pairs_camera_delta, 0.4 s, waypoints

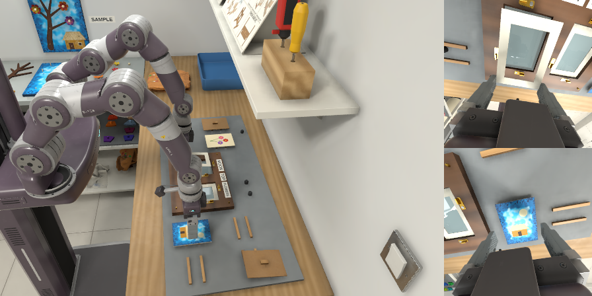R -97 232 1048, -4 78 62, 17 62 -77, 94. L -164 35 1264, -14 82 55, 18 57 -80, 89. Base. Camera 1709, 3 -78 -62

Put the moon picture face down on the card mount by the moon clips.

R: position x=-2 y=+19 z=+13 rotation rx=+0.0 ry=+0.3 rz=-0.4 | L: position x=+5 y=+18 z=+15 rotation rx=+0.0 ry=+0.1 rz=+0.9 grip=-6 | base forward=+0 left=+0 turn_left=+0.0
